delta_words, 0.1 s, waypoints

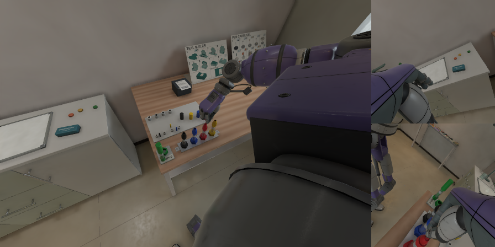R 102 425 373, 0 100 0, -82 0 -57, 0, tips 14 40 125, 17 51 125, 6 44 68, -10 41 60. L -469 134 18, 0 100 0, 71 0 -71, 96, tips 15 12 123, 21 -106 124, 4 -106 125, -13 -107 122. Base. Head -45 50. Camera 579, 0 77 64, 100 0 0

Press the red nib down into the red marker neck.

R right 1 up 9 near 1 tipaway 0 open 1t501509497i501492497m500500500r500501498 L near 1 tipaway 0 B500500500 E501500
